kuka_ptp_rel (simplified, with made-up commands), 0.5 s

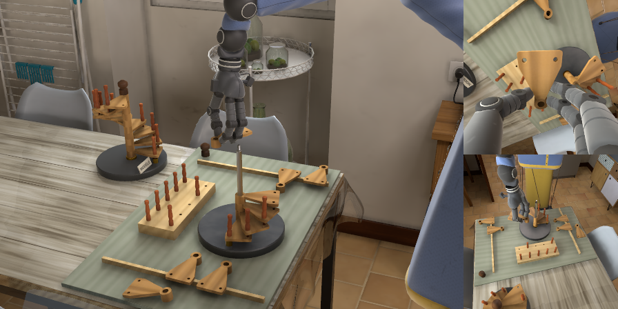R joints 109 33 -107 99 -71 18 -4, 805 -100 1000, 2 18 -98, -95 32 4, 26, tips 0 -24 177, 15 26 178, -15 22 178. Torso joints 651. Base. Camera -166 1087 1735, 55 -69 -46, -79 -61 -3

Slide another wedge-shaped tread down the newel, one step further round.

PTP_REL {A1 5.48, A2 -2.58, A3 1.18, A4 5.98, A5 0.27, A6 1.05, A7 21.41}
GRIP(10.8)
